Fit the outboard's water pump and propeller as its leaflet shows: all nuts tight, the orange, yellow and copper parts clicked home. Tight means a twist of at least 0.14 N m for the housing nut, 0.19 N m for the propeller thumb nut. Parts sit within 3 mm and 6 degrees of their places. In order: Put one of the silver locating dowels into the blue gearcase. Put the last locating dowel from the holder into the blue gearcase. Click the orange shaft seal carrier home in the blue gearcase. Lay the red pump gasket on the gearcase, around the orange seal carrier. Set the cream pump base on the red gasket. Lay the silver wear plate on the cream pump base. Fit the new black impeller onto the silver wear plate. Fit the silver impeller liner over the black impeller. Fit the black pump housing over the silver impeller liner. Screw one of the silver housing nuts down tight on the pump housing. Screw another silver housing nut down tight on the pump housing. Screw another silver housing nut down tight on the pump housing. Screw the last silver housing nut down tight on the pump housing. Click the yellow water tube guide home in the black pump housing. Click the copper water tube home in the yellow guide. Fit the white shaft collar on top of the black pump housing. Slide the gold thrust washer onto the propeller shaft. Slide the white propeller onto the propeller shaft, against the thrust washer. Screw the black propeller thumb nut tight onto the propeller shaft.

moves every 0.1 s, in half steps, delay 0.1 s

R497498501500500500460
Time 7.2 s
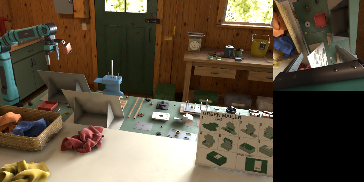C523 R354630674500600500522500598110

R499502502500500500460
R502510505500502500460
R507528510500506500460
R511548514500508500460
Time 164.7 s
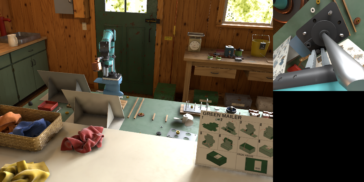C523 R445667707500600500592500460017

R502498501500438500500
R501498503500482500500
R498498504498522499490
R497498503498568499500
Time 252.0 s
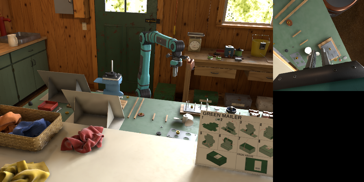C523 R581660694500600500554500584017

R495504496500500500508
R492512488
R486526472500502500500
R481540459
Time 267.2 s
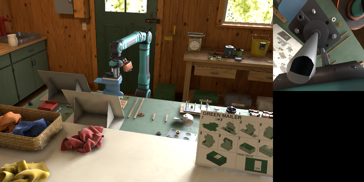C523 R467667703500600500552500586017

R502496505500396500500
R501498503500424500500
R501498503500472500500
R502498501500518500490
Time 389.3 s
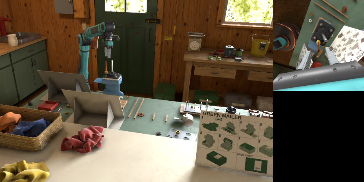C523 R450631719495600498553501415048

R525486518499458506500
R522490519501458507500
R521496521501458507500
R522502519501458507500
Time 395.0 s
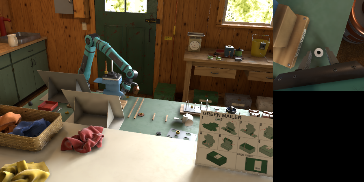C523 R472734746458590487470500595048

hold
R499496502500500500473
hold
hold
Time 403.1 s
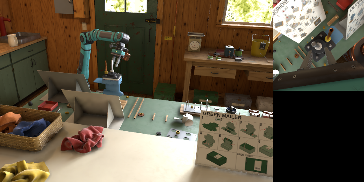C523 R461649718471590467426501568040

R503494508
hold
hold
hold
B500503500
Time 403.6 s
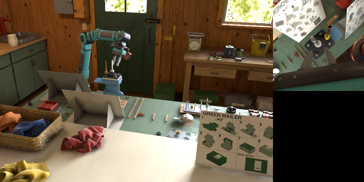C523 R462649720471590467426501568040

B500510500
B500517500
B500524500
B500531500
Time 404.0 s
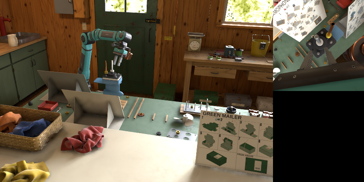C523 R467649718471590467426501568040

B500538500
B500544500
B500549500
B500554499
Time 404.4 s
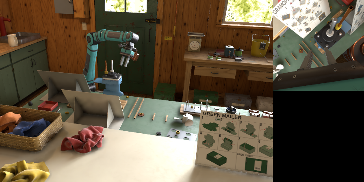C523 R484649715471590467426501568040

B500559499
B500563500
B500566500
B500569500
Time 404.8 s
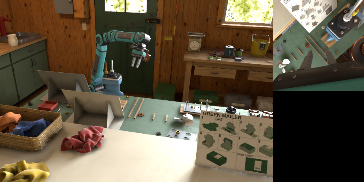C523 R509649709471590467426501568040

B500571500
B500573500
B500573500
B500573500
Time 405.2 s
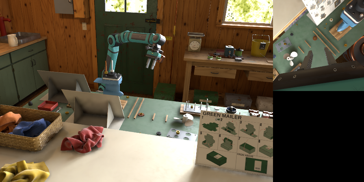C523 R539649702471590467427501568040

B500572500
B500571499
B500569499
B500566500
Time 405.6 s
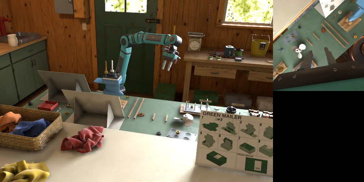C523 R569649695471590467427501568040

B500562500
B500557500
B500553500
B500548500
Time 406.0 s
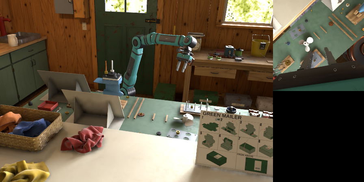C523 R594649689471590467427501568040

B500542500
B500535500
B500529500
B500522500
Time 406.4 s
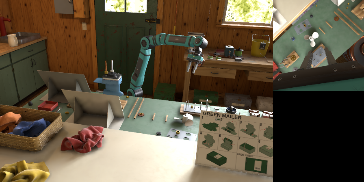C523 R611649685471590467427501568040

B500515500
B500508500
hold
hold
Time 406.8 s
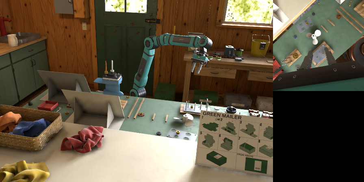C523 R617649684471590467427501568040

hold
hold
R505504502501502498514
R514514502502504495500
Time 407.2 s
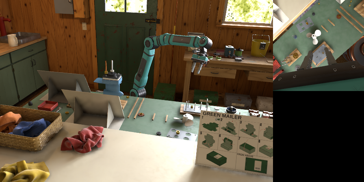C523 R617649684471590467427501568040

R533532500502510490500
R551548499505516485500
R569568498506522481500
R579582496510526478500
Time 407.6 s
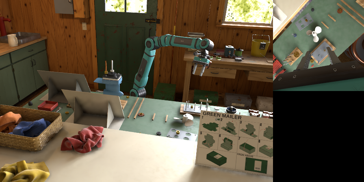C523 R624656683475593472432504573054

R584590494512528479500
R586592495512530479500
R586594495512532479500
R583594496513534482500
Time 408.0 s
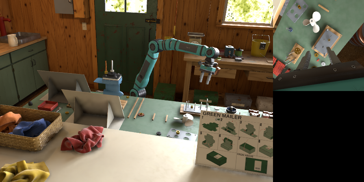C523 R640673682483597482448506585054

R579596494512534483500
R577598495514534484500
R570602496511536485500
R562606495510536487500
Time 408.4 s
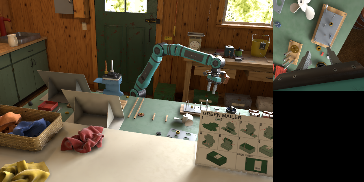C523 R655692680490599493469503595054

R547606497508534488500
R534602498505530489500
R520590500502526490500
R508578501501522492500
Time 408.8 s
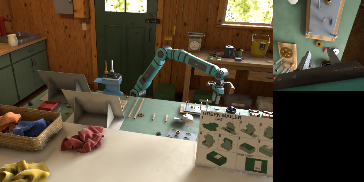C523 R664712679496600500491500600054

R501562503501518494500
R497548503500514496500
R497532503499510497500
R498520504498506499500
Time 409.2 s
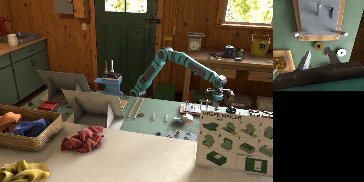C523 R664724679500600500502500600054

R498508504
hold
hold
hold
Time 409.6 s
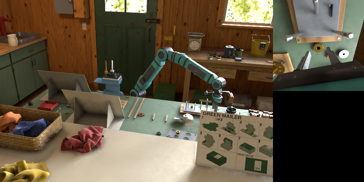C523 R664727679500600500504500600054

hold
R499500502
R499506502500496500500
R499516502500490500500
R500524500500488500500
R500526500500490500500
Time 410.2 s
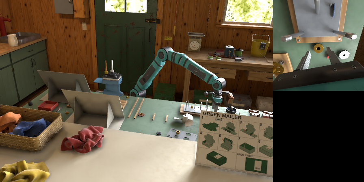C523 R664729679500600500500500600054

R499526502500492500500
R498522504
R498516504
R499508502
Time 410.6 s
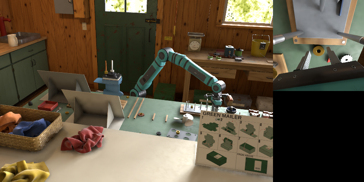C523 R664734679500600500496500600054

hold
hold
R497496501500500500475
hold
